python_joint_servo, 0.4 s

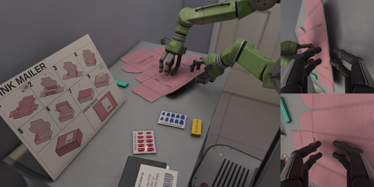R joints -18 -20 75 18 48 -75 127, 464 34 26, 7 45 -89, -12 -88 -45, 30, tips 18 -23 147, 18 23 146, -18 22 147, -18 -23 147. L joints -53 -58 39 99 -16 -51 58, 316 25 61, 63 -28 -72, -66 29 -69, 30, tips 19 23 147, 18 -23 147, -18 -23 147, -18 15 144. Torso joints 788. Base. Camera 33 893 612, 45 -66 -60, -83 -56 0
right.servo_j([-0.313, -0.344, 1.312, 0.318, 0.832, -1.302, 2.215])
right.gripper.move(0.030)
right.move_thumb(0.018, -0.023, 0.147)
right.move_index(0.018, 0.023, 0.146)
right.move_middle(-0.018, 0.022, 0.147)
right.move_ring(-0.018, -0.023, 0.147)
left.servo_j([-0.928, -1.011, 0.673, 1.725, -0.282, -0.890, 1.013])
left.gripper.move(0.030)
left.move_thumb(0.019, 0.023, 0.147)
left.move_index(0.018, -0.023, 0.147)
left.move_middle(-0.018, -0.023, 0.147)
left.move_ring(-0.018, 0.015, 0.144)
torso.move(0.788)
base.move(0.000, 0.000, 0.000)

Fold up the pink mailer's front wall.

right.servo_j([-0.314, -0.346, 1.300, 0.315, 0.834, -1.295, 2.209])
right.gripper.move(0.036)
right.move_index(0.018, 0.029, 0.149)
right.move_middle(-0.018, 0.040, 0.150)
left.servo_j([-0.837, -1.012, 0.690, 1.746, -0.199, -0.876, 0.866])
left.move_ring(-0.018, 0.019, 0.147)
torso.move(0.785)
